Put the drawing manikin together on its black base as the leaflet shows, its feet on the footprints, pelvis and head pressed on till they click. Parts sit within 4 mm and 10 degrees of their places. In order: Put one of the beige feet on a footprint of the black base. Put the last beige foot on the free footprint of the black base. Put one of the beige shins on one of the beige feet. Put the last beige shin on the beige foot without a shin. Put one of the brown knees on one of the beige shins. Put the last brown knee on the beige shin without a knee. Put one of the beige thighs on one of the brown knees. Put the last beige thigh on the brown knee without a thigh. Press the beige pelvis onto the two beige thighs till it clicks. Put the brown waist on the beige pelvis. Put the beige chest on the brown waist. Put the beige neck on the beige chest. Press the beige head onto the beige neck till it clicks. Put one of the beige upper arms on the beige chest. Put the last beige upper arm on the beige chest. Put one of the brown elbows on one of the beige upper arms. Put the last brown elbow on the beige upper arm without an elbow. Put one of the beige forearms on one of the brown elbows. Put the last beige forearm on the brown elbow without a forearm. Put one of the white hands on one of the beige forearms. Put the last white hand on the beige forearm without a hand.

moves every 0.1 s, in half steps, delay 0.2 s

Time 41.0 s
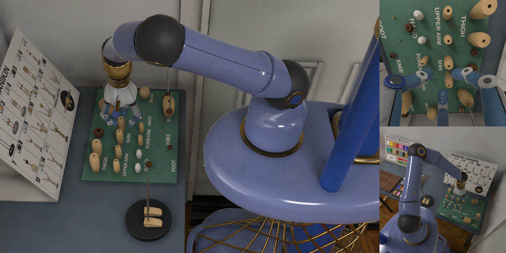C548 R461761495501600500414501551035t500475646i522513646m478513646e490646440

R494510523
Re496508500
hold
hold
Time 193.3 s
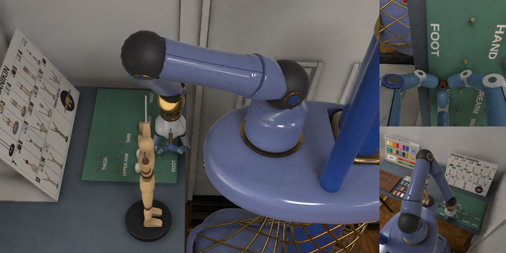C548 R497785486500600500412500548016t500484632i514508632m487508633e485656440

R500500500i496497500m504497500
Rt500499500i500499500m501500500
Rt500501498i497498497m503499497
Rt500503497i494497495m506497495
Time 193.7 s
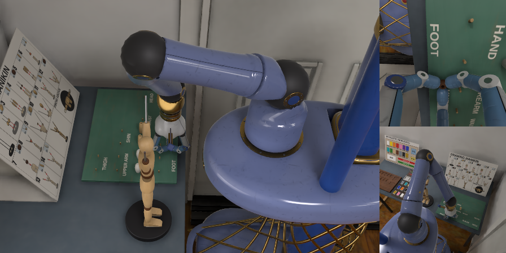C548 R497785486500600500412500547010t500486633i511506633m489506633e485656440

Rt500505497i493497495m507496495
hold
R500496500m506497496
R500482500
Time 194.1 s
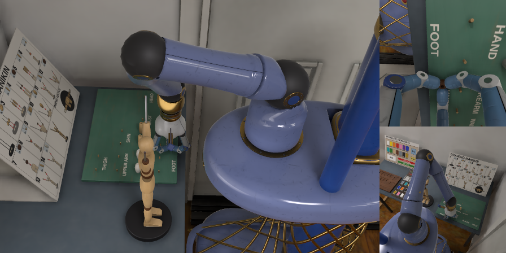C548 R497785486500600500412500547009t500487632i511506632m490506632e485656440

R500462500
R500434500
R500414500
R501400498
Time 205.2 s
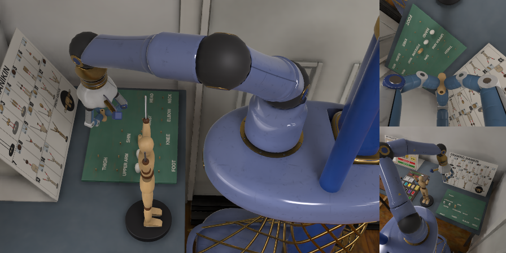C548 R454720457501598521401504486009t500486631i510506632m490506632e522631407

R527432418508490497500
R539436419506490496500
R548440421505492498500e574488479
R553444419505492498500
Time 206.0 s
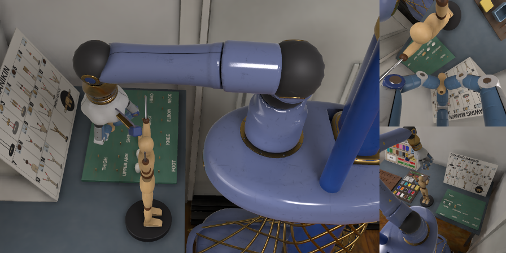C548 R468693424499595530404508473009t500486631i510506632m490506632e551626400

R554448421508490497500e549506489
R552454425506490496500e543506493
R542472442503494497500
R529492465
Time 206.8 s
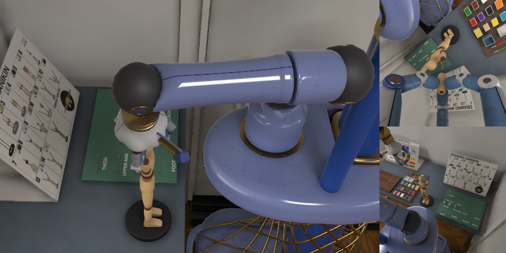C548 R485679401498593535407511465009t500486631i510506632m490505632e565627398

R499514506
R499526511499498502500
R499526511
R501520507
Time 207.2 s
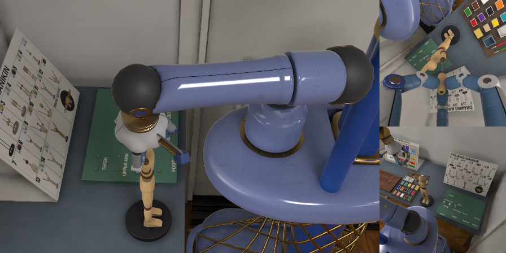C548 R485681402499593536407512465009t500486631i510506632m490505632e566627398

R498520508
R498526510
R500540515
R501550518e503510488
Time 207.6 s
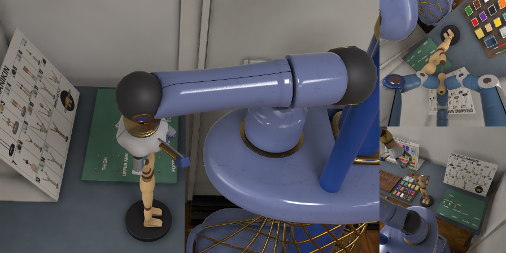C548 R485686403498593536407511464009t500486631i510506632m490505632e566627397

R501546516m509493493e503510488
R500532513e501508494
R499516506
hold
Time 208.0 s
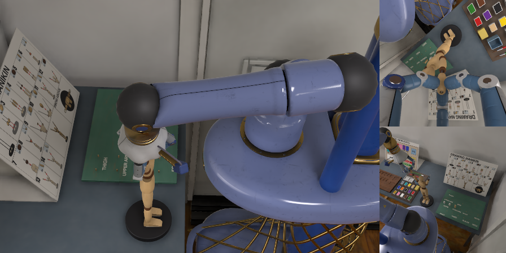C548 R485695407498593536407511464009t500486631i510505632m490505632e567629395

R500498500
hold
hold
hold
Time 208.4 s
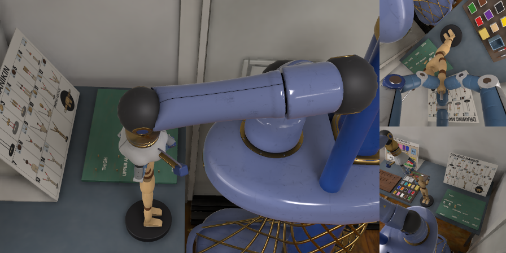C548 R485696407498593535407511464009t500486631i510505632m490505632e567629395

R500502500t500503498i496497497m505496497
Rt500500499i499500500m501500500
R499502502t500499500i501501500m499501500
Rt500498500i502501500m498501500
Rt500498500i502501500m498501500
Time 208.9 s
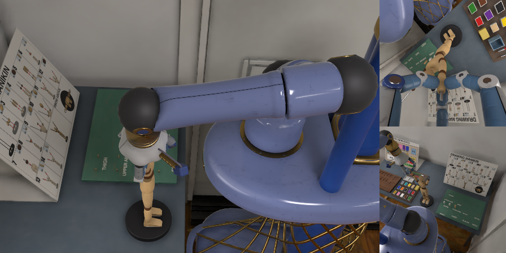C548 R485697407498593535407511464010t500485631i511506632m489506633e567629395

Rt500497500i502502500m497501500
Rt500497500i503502500m497502500
R501494498i504502500m497502500
R502476492t500495500i506504500m494504500
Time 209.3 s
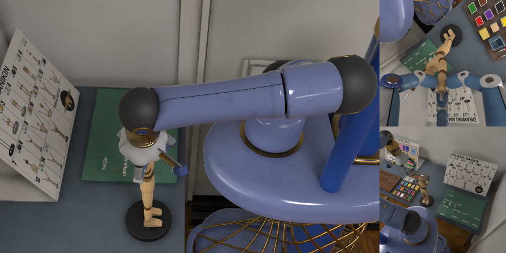C548 R485697407498593535407511464016t500482632i513508632m486507632e567629395

R500454485t500496501i505503501
R498430479
R490426484498502499500
R469464519496508500500i501501500e466492506
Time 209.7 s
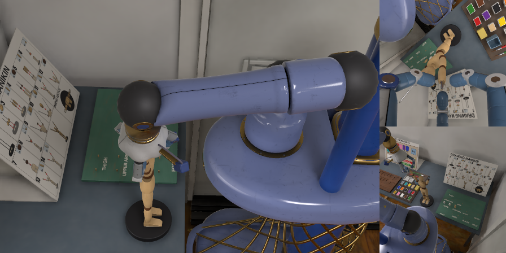C548 R485688404497593535407511464028t500478632i518511632m481511632e567627397

R448512555493514501500e451496502
R442544574490514502500e446498504
R445554576490512502500e443500505
R450558576492512503500
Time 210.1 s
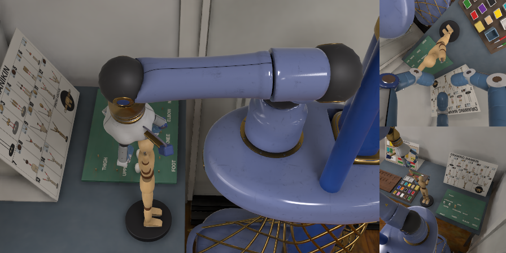C548 R476687413500595531405509471029t500477633i519512633m480511632e558626398

R448560575492512503500
R448562575492510503500
R448560575492510503500
R452562575491512505500e428516513
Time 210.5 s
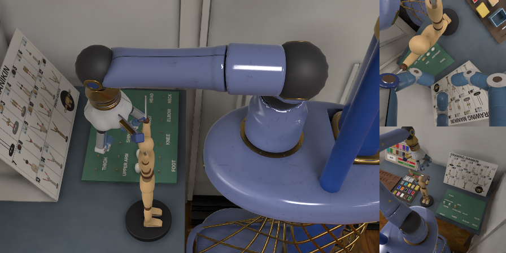C548 R465700428502597525403507479029t500477633i519512633m480511632e544627400

R457564575491512505500e429520516
R468568575491512505500e434518520
R480574577491512505500
R501578575492512503500
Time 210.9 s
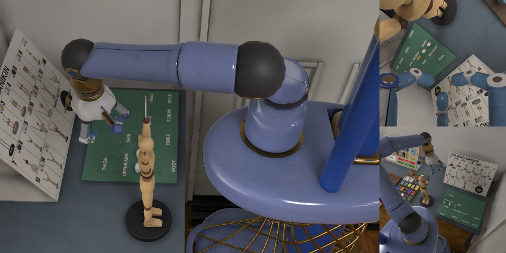C548 R455713443502598519401505487029t500477633i519512633m480511632e528631403

R516580571492512503500
R526580567492512503500e459506527
R534578564492512503500e461508528
R539578564492510503500e457508535
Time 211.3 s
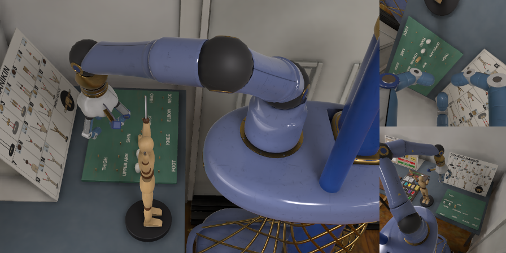C548 R457730458502599513400503496029t500477633i519512633m480511632e517633409

R537578563494510504500e454510543
R537578563494512504500e448514551
R537578563492512503500e445518558
R537578563492512503500e443524566
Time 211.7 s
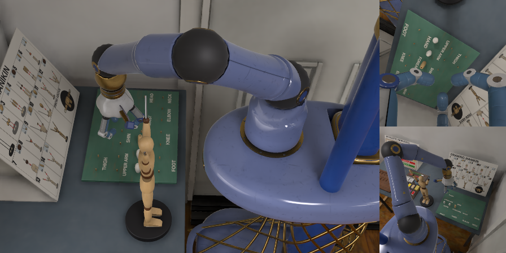C548 R465747472501600507400501504029t500477633i519512633m480511632e507635418

R538578561493512501500e442528573
R534572555493510501500e448532571
R528564544493508501500e456532563
R519552531e468530547
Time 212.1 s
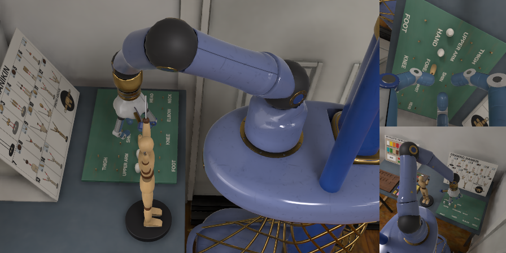C548 R472764484501600501401501512029t500477633i519512633m480511632e495641432

R510538518499502502500e479524528
R505520509
R502506501
hold
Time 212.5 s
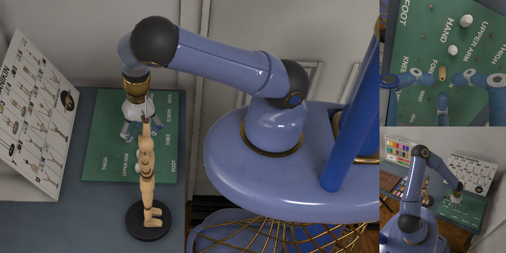C548 R475772489500600500401500515029t500477633i519512633m480511632e489647439

hold
hold
R499518502t500504500i497498500m503499500
R499534502t500505500i496497500m504498500
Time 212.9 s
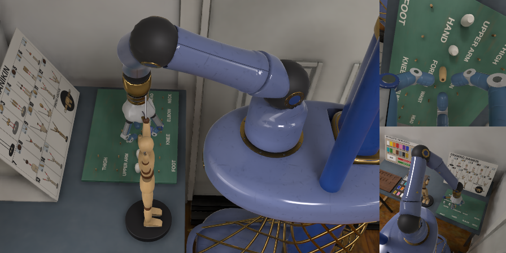C548 R475772489500600500401500515029t500477633i519512633m480511632e489646439

R499536502t500505500i496497500m504498500
R499528502t500504500i496497500m504498500
R498516499t500504500i496497500m504498500
R500506500i496498500m504498500
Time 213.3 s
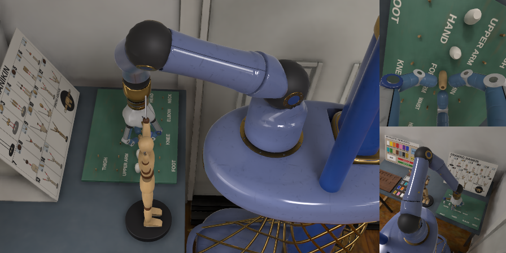C548 R475779489500600500401500515019t500483633i515509633m484509632e486651441

Rt500504500i495498500m504498500
Rt500504500i495498500m504497500
Rt500504500i495497500m504497500
Rt500501499i497498498m503498498
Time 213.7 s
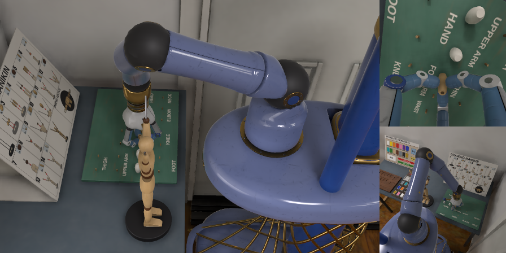C548 R475780489500600500401500515011t500487633i511506633m488507633e486652442

Rt500504496i494496494m507496494
Rt500507494i490494491m511494491
hold
Ri490495492
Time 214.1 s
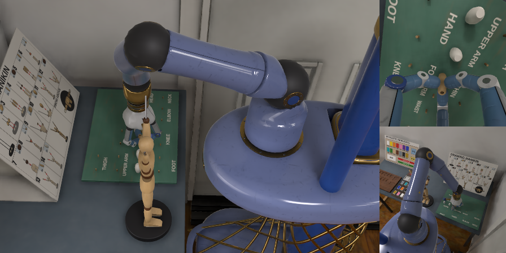C548 R475780489500600500401500515009t500487632i510505632m489506632e486652442

R500496500m510495493
R500482500
R500462500
R500436496e528458478
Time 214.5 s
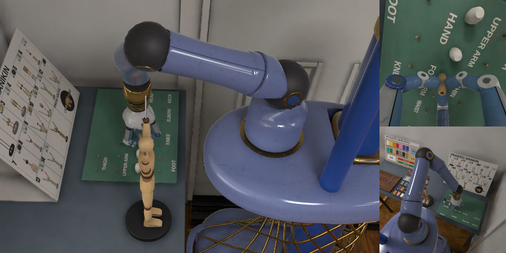C548 R475779489500600500401500515009t500487632i510505632m489506632e487651441

R502418490e541446468
R505406480496500500500e551436466
R505400469492502498500
R508398459490502498500
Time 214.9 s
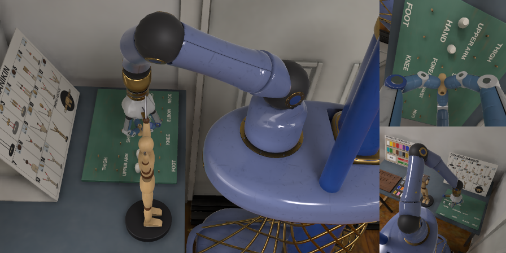C548 R475763487499600499401500515009t500487632i510506632m489506632e495639436

R509402456490502498500
R510402454487502499500e572440478
R508402453487502499500e575446481
R509402451487502499500e579450486
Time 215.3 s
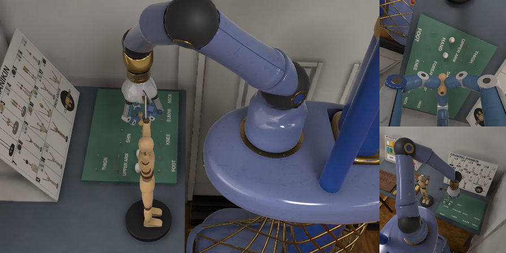C548 R477742478500600492401501516009t500487632i510506632m489506632e510625431

R509404451488502497500
R509402451488502497500
R508404453488500497500
R508402453487500499500e577466509
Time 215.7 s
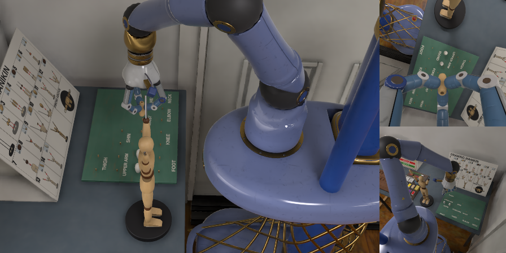C548 R479721468500599484402503517009t500487632i510506632m489506632e528615430

R508402453487502499500e570474506
R508402453488502497500e563482502
R510404454488502497500e553490494
R508404453487502499500e542498484
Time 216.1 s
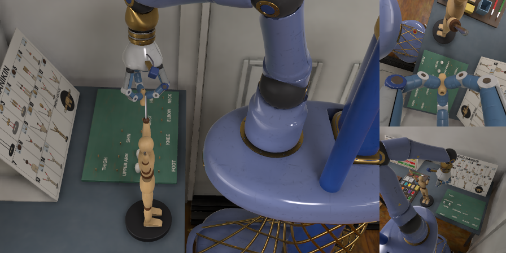C548 R481700458500597476402504518009t500487632i510506632m489506632e544609431

R507410455487500499500
R506430468490500498500
R504452478492500498500
R501474487
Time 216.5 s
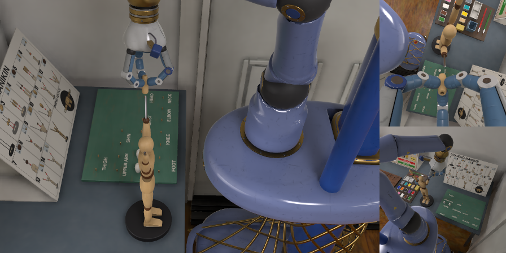C548 R483682449500595470402506519009t500487632i510506632m489506632e551609427

hold
hold
hold
R500512496
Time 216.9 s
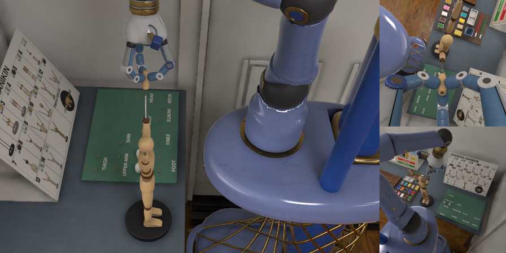C548 R483679447501595468402507518009t500487632i510506632m489506632e552609427

R499522493
R499524493
R501520494
R501522494
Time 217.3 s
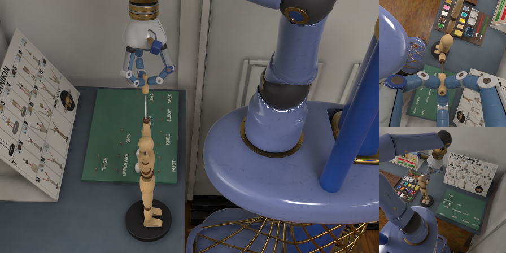C548 R483683446501595468402507518009t500487632i510506632m489506632e552609426

R501528489
R500540485
R501550483
R500542485
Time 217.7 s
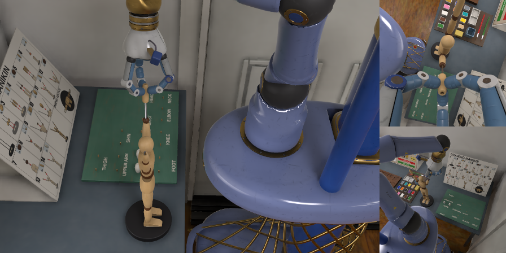C548 R483689444501595468402507518009t500487632i510506632m489506632e551609426

R501528489
R501514494
hold
hold
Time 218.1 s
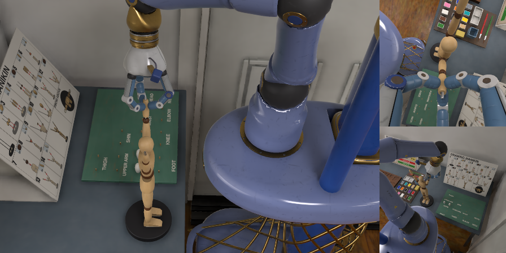C548 R483696441501595467402507518009t500487632i510506632m489506632e550610425

hold
R500502500t500503498i495497497m505497497
Rt500501500i499500500m501500500
Rt500499500i501500500m499500500
R500500500t500498500i502501500m498501500
Rt500497499i502501499
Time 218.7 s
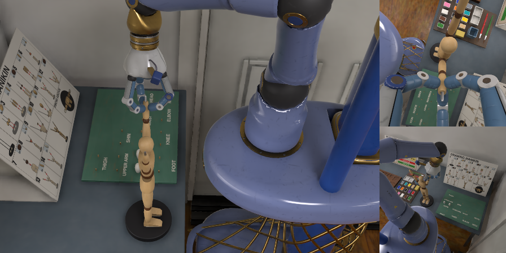C548 R483696441501595468402507518010t500487633i511506633m489507633e550610425

Rt500497500i502502500m498502500
Rt500497500i503502500m497502500
R499496502i503502500
R498478508t500493500i508504500m493504500
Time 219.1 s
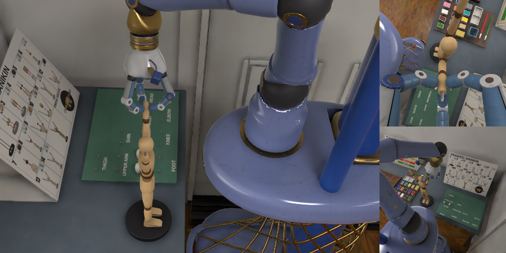C548 R483696441501595468402507518016t500483632i513507633m486508633e550610425

R499460517t500493500i507504500
R498454534
R494468550
R488514559506498501500
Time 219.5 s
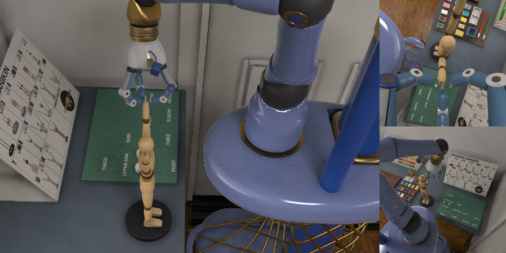C548 R483689445501595468402507518031t500476632i520511632m480512633e551609426

R486560560512498503500
R485584557514498504500
R486588555514498504500e446508512
R486590555514498504500e434520494
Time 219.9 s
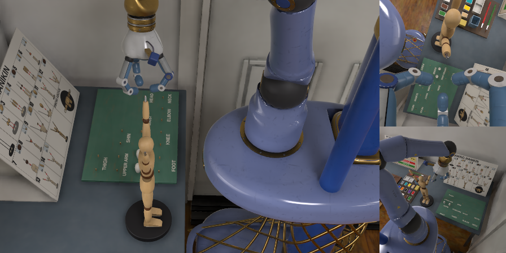C548 R480698457500596473402505517033t500476632i521512633m479512633e544607435

R485592552514498504500e428528489
R486594551514498504500e425532492
R488594545513498506500e426534494
R490588535511498505500e434534496
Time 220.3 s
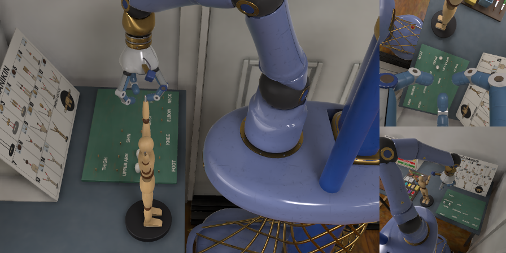C548 R476718469498598481401501516033t500476632i521512633m479512633e529613434

R495580526509498504500e440534501
R496574518
R499572513
R498570508
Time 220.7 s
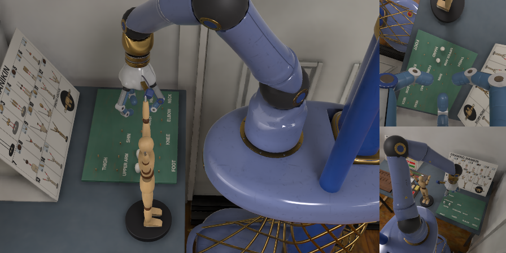C548 R475735475496599486401498515033t500476632i521512633m479512633e515620434

R500570504
R502568501e455540506
R502568501
R500568500502500501500
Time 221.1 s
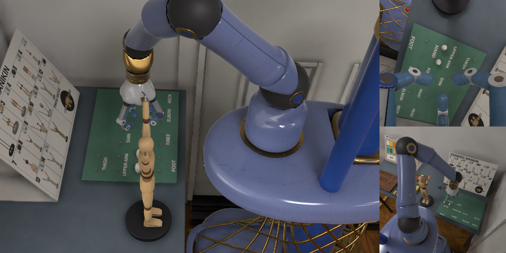C548 R474750476496599486401498515033t500476632i521512633m479512633e504628436

R500568500
R500568500
R500564500e461546513
R500556500e467542509
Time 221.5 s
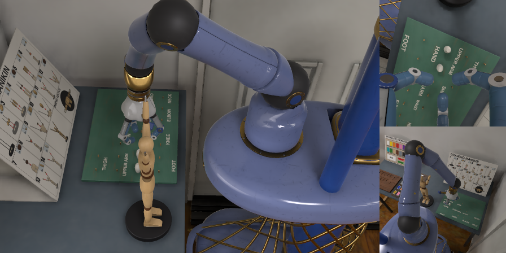C548 R475765476496599487401498515033t500476632i521512633m479512633e496637439

R500542500e477532507
R502522501
hold
hold
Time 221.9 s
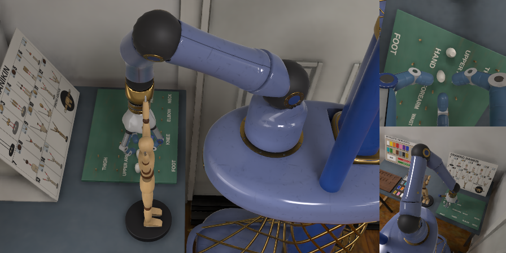C548 R475774476496599486401498515033t500476632i521512633m479512633e490644440

hold
R499502502t500502500i499500500
R497518501t500506500i496498500m504497500
R497536503
R499540502i496498500m504497500
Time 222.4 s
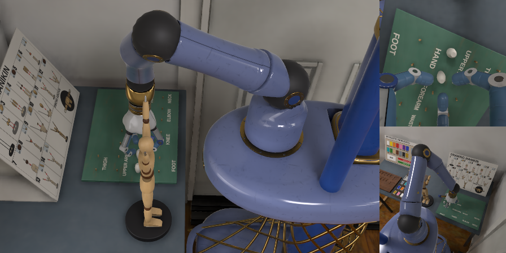C548 R475775476496599487401498515032t500477632i521512633m479512633e490645441

R502532501t500503500i496498500m505498500
R500518500t500503500i496498500m505498500
Rt500503500i496497500m505498500
Rt500503500i496497500m504497500
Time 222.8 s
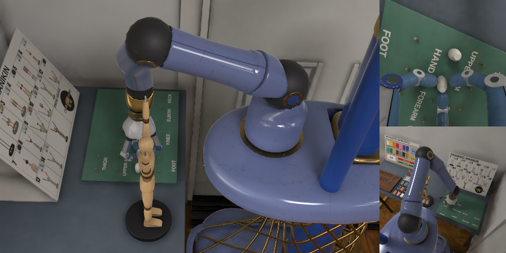C548 R474782476496599486401498515020t500482632i516509633m485509633e486651443

Rt500504500i496497500m504497500
Rt500500499i498499498m502499498
Rt500503497i494497495m506497495
Rt500506495i490495492m509495492
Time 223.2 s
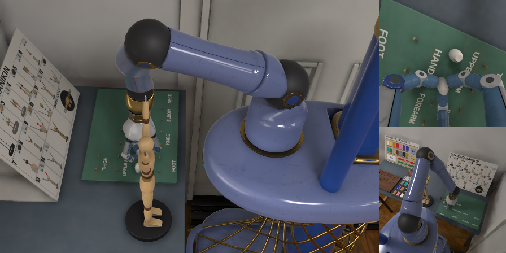C548 R474782476496599486401498515013t500485633i513507634m488507634e486651443

Rt500507495m510494492
hold
Rt500506497i491495494m509495494
R500496500
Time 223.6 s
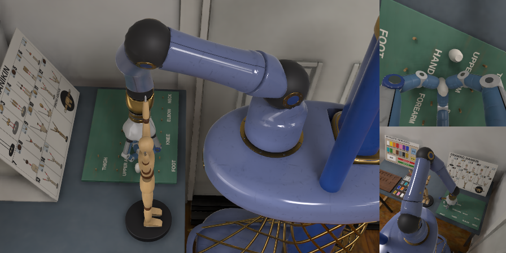C548 R474783476496599486401498515012t500485631i512507631m489507632e486651443

R500482500
R499460497
R494436489502498501500
R485418475503498499500e549440456
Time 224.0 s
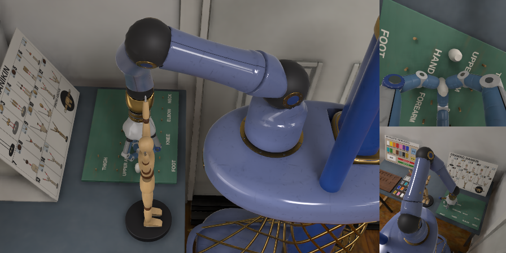C548 R474780476496599487401498515011t500486631i512506631m489507632e488647442

R475410460507494499500e560440437
R468408446510490498500e569444426
R466408440512488499500e571452427
R464410439512490499500e571462431
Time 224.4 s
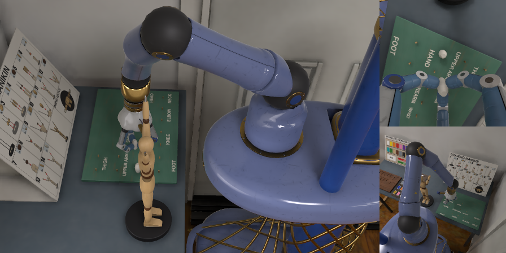C548 R470763470496599490401497512011t500486631i512506631m489507632e501634431

R461408440512490499500e568470439
R461408440510490498500e564478446
R461410440510490498500e558484454
R462410439512490499500e553490461
